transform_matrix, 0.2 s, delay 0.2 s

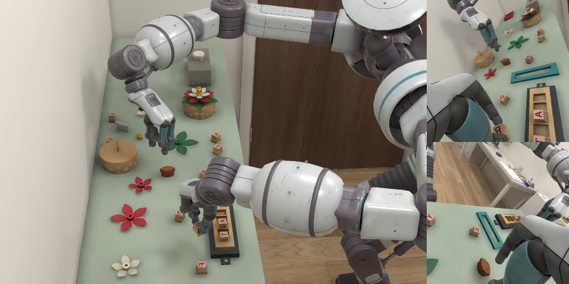R 792 71 895, 6 8 -100, -65 76 2, 17, tips 21 32 153, 23 85 155, 9 54 93. L 692 381 886, 0 1 -100, -55 83 1, 6, tips 21 -38 153, 24 -74 155, 9 -54 82. Base. Camera 732 1426 1920, -6 -80 -60, -100 7 1
right matrix: -0.761 -0.645 0.062 0.792 -0.641 0.764 0.078 0.071 -0.098 0.020 -0.995 0.895; gripper: 0.017; thumb: 0.021 0.032 0.153; index: 0.023 0.085 0.155; middle: 0.009 0.054 0.093
left matrix: -0.835 -0.551 -0.002 0.692 -0.551 0.835 0.008 0.381 -0.003 0.008 -1.000 0.886; gripper: 0.006; thumb: 0.021 -0.038 0.153; index: 0.024 -0.074 0.155; middle: 0.009 -0.054 0.082
base: 0.000 0.000 0.000

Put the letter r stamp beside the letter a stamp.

right matrix: -0.903 -0.416 0.109 0.844 -0.411 0.909 0.061 -0.013 -0.124 0.010 -0.992 0.888; index: 0.023 0.084 0.155
left matrix: -0.478 -0.879 0.000 0.663 -0.879 0.478 0.004 0.353 -0.003 0.001 -1.000 0.885; gripper: 0.000; thumb: 0.022 -0.044 0.152; index: 0.025 -0.069 0.153; middle: 0.009 -0.054 0.081
